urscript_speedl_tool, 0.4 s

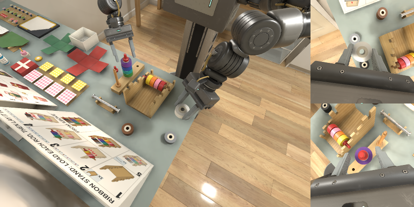R -115 472 541, 25 81 -53, -91 0 -42, 66. L 109 454 265, -41 89 -19, -41 0 91, 47. Camera 1437, 3 84 53, 100 -3 0

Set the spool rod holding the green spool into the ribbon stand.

speedl(in_tool([-0.053, -0.002, 0.065, 0.01, 1.05, -0.02]), a=5) # right
rq_move(102) # right
speedl(in_tool([0.000, 0.000, 0.000, 0.00, 0.00, 0.00]), a=5) # left
rq_move(166) # left
